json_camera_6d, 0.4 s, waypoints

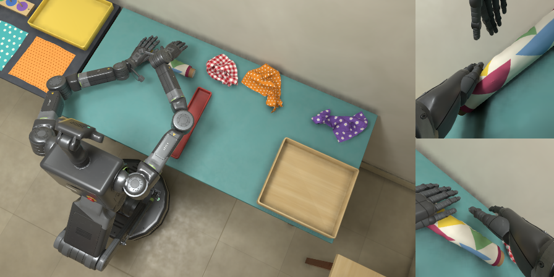R -184 -407 1709, 2 22 98, 39 -90 19, 47, tips 77 73 94, 24 130 110, 4 140 113, -17 139 104, -39 121 87. L -309 -442 1823, 29 -17 94, -49 82 30, 28, tips 51 -105 74, 27 -143 97, 4 -153 102, -18 -145 98, -40 -122 85. Base. Camera 1626, 1 -28 -96
{"right": {"position": [-0.184, -0.407, 1.709], "rotation": [-0.922, -0.372, 0.104, 0.386, -0.902, 0.192], "gripper": 0.047, "thumb": [0.077, 0.073, 0.094], "index": [0.024, 0.130, 0.110], "middle": [0.004, 0.140, 0.113], "ring": [-0.017, 0.139, 0.104], "little": [-0.039, 0.121, 0.087]}, "left": {"position": [-0.309, -0.442, 1.823], "rotation": [0.819, 0.552, -0.157, -0.494, 0.817, 0.297], "gripper": 0.028, "thumb": [0.051, -0.105, 0.074], "index": [0.027, -0.143, 0.097], "middle": [0.004, -0.153, 0.102], "ring": [-0.018, -0.145, 0.098], "little": [-0.040, -0.122, 0.085]}, "base": [0.000, 0.000, 0.000]}

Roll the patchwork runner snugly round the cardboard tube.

{"right": {"position": [-0.184, -0.407, 1.710], "rotation": [-0.922, -0.372, 0.104, 0.386, -0.902, 0.192], "gripper": 0.096, "thumb": [0.017, -0.013, 0.123], "index": [0.021, 0.106, 0.124], "middle": [0.004, 0.107, 0.125], "ring": [-0.013, 0.107, 0.121], "little": [-0.028, 0.105, 0.101]}, "left": {"position": [-0.310, -0.442, 1.825], "rotation": [0.820, 0.552, -0.152, -0.495, 0.817, 0.295], "gripper": 0.029, "thumb": [0.051, -0.104, 0.075], "index": [0.027, -0.143, 0.097], "middle": [0.004, -0.153, 0.102], "ring": [-0.018, -0.144, 0.098], "little": [-0.040, -0.123, 0.086]}, "base": [0.000, 0.000, 0.000]}
